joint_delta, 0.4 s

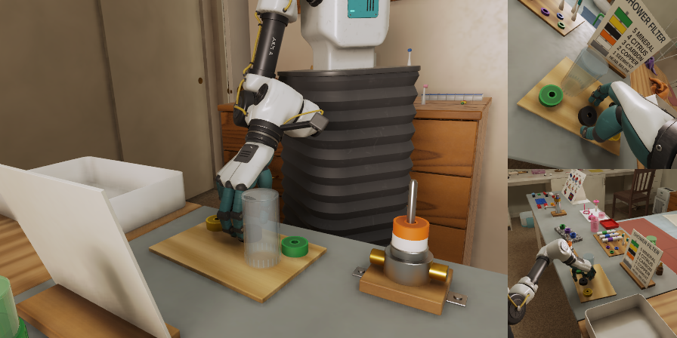R joints -5 17 104 -14 -80 60, 387 -398 34, 0 0 -100, 56 -83 -1, 53, tips 15 13 124, 24 80 125, 6 80 125, -10 40 66, -21 39 59. Torso joints 406. Camera 964 -538 296, -93 24 -27, 26 96 -5

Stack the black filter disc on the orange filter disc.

R497494481493521505501t500500500i500500500m500499500r500500500l499500500
